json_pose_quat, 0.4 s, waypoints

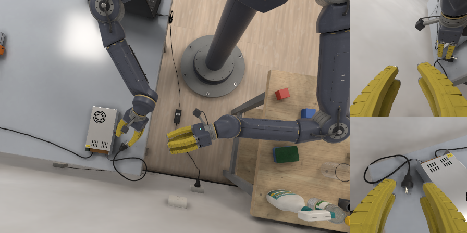R 812 -67 93, 76 0 -65, -3 -100 -4, 47. L 712 107 249, 78 -62 -8, -41 -41 -82, 34. Camera 688 122 1122, -8 -7 -99, -59 81 0
{"right": {"position": [0.812, -0.067, 0.093], "rotation": [0.012, -0.907, 0.023, -0.421], "gripper": 0.047}, "left": {"position": [0.712, 0.107, 0.249], "rotation": [0.098, -0.505, 0.536, -0.669], "gripper": 0.034}}

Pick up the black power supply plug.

{"right": {"position": [0.817, -0.062, 0.083], "rotation": [-0.013, -0.906, 0.026, -0.421]}, "left": {"position": [0.712, 0.107, 0.250], "rotation": [0.097, -0.505, 0.536, -0.669], "gripper": 0.033}}
